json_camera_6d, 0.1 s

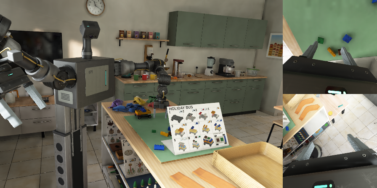R -302 49 579, 52 83 22, -8 31 -95, 110. L 143 170 1621, -5 96 26, 100 5 2, 75. Base. Camera 702, 5 -97 -26
{"right": {"position": [-0.302, 0.049, 0.579], "rotation": [0.853, -0.470, -0.228, -0.084, 0.308, -0.948], "gripper": 0.110}, "left": {"position": [0.143, 0.170, 1.621], "rotation": [-0.008, -0.260, 0.966, 0.999, 0.045, 0.021], "gripper": 0.075}, "base": [0.000, 0.000, 0.000]}

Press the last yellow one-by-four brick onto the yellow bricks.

{"right": {"position": [-0.303, 0.050, 0.579], "rotation": [0.853, -0.469, -0.228, -0.083, 0.309, -0.947], "gripper": 0.110}, "left": {"position": [0.151, 0.177, 1.598], "rotation": [0.165, -0.249, 0.954, 0.985, 0.089, -0.147], "gripper": 0.075}, "base": [0.000, 0.000, 0.000]}
